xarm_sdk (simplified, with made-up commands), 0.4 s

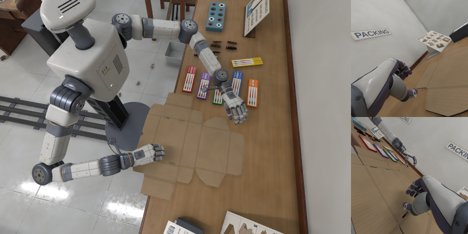R 440 -244 847, 33 33 -89, 64 62 46, 25, tips 15 27 125, 21 66 125, 4 67 125, -12 68 122, -27 69 109. L 732 37 868, 46 -52 -72, -48 53 -69, 45, tips 15 -17 124, 21 -77 125, 4 -77 125, -12 -77 122, -28 -79 109. Base. Camera 624 -395 1676, -18 38 -90, 93 38 -3
right.set_servo_cartesian([440.1, -243.6, 847.0, 152.3, -0.1, 134.2])
right.set_gripper_position(224)
right.move_thumb(14.8, 26.6, 124.5)
right.move_index(20.9, 66.5, 125.3)
right.move_middle(4.3, 67.2, 125.4)
right.move_ring(-12.2, 67.5, 121.6)
right.move_little(-27.1, 69.4, 109.2)
left.set_servo_cartesian([732.5, 37.1, 868.3, -136.0, -0.2, -137.9])
left.set_gripper_position(399)
left.move_thumb(14.9, -16.8, 124.1)
left.move_index(20.9, -76.7, 125.4)
left.move_middle(4.0, -76.9, 125.3)
left.move_ring(-12.2, -77.2, 121.7)
left.move_little(-28.0, -78.8, 109.4)
base.move(0.0, 0.0, 0.0)

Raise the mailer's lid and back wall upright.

right.set_servo_cartesian([423.6, -223.9, 829.9, 150.2, 0.1, 134.8])
right.move_thumb(15.0, 26.9, 124.5)
right.move_index(20.9, 67.4, 125.3)
right.move_middle(4.4, 66.4, 125.3)
right.move_ring(-12.2, 67.1, 121.6)
right.move_little(-27.2, 69.6, 109.2)
left.set_servo_cartesian([785.8, 14.1, 851.0, -130.2, 0.2, -144.3])
left.set_gripper_position(414)
left.move_thumb(15.0, -16.1, 124.0)
left.move_index(20.9, -77.2, 125.4)
left.move_middle(4.0, -77.2, 125.2)
left.move_ring(-12.1, -77.7, 121.7)
left.move_little(-27.9, -80.4, 109.4)
base.move(0.1, 0.0, 0.0)
